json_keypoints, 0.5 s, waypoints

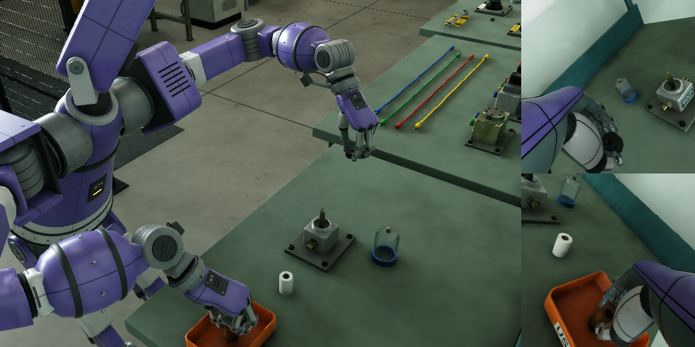R 500 -125 41, 0 0 -100, 92 39 0, 19, tips 15 30 124, 24 64 125, 6 64 125, -10 43 55. L 524 355 152, 0 0 -100, -90 44 1, 24, tips 15 -26 125, 25 -64 125, 6 -65 125, -10 -43 55. Base. Camera 865 -574 780, -44 69 -58, 85 53 -3
{"right": {"points": [499.7, -124.9, 161.2, 481.9, -132.7, 41.1, 517.9, -117.3, 41.2], "thumb": [15.3, 29.8, 124.1], "index": [23.8, 64.0, 125.5], "middle": [5.6, 63.8, 124.9], "ring": [-9.9, 42.8, 55.4]}, "left": {"points": [524.1, 354.6, 272.3, 504.0, 364.7, 152.4, 543.1, 345.4, 152.2], "thumb": [15.4, -25.8, 124.9], "index": [25.1, -64.0, 125.5], "middle": [6.2, -64.7, 124.8], "ring": [-10.1, -43.0, 55.3]}, "base": [0.0, 0.0, 0.000]}

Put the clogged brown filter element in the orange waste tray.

{"right": {"points": [499.9, -124.4, 160.3, 480.3, -133.2, 40.4, 519.1, -116.8, 40.3], "thumb": [15.2, 28.6, 124.1], "index": [23.8, 66.0, 125.1], "middle": [5.7, 65.9, 124.7], "ring": [-9.9, 42.9, 55.3]}, "left": {"points": [524.7, 355.2, 273.0, 511.0, 362.1, 153.1, 537.3, 349.2, 152.9], "thumb": [18.1, -44.9, 119.7], "index": [22.9, -53.1, 122.0], "middle": [6.0, -57.7, 122.1], "ring": [-10.0, -43.1, 55.2]}, "base": [-0.2, -0.3, 0.000]}
